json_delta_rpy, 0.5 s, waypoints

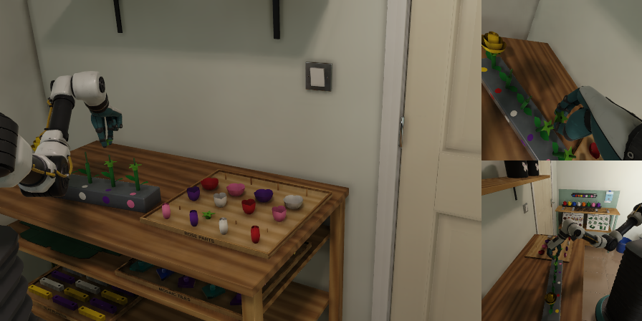R 671 -180 197, 0 0 -100, 100 -2 0, 9, tips 14 33 124, 24 57 125, 6 57 125, -10 41 60, -21 41 55. Base. Camera -790 -647 693, 93 4 -37, 2 -100 -5

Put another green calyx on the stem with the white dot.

{"arm": {"position": {"x": 26.5, "y": 75.1, "z": -12.3}, "rotation": {"roll": -0.1, "pitch": -0.2, "yaw": -2.7}, "grip": 0.00, "thumb": {"thumb_x": 1.1, "thumb_y": 6.7, "thumb_z": -1.4}, "index": {"index_x": -0.9, "index_y": -3.9, "index_z": -1.3}, "middle": {"middle_x": -0.2, "middle_y": -1.7, "middle_z": -0.9}, "ring": {"ring_x": -0.1, "ring_y": 0.1, "ring_z": -0.4}, "little": {"little_x": 1.0, "little_y": -0.8, "little_z": 0.9}}}
